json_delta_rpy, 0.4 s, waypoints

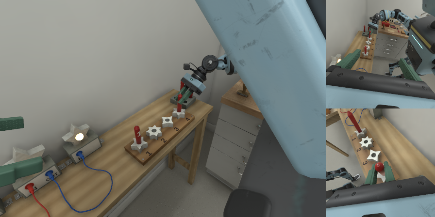R 532 -296 114, 31 65 -69, 90 -43 1, 20. L 494 250 370, -16 -90 -40, -99 17 1, 110. Base. Camera 218 255 566, 47 -63 -62, -81 -59 -1

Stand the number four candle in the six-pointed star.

{"right": {"position": {"x": 0.0, "y": 0.2, "z": -9.9}, "grip": 0.13}, "left": {"position": {"x": 0.1, "y": -0.1, "z": 0.0}}}
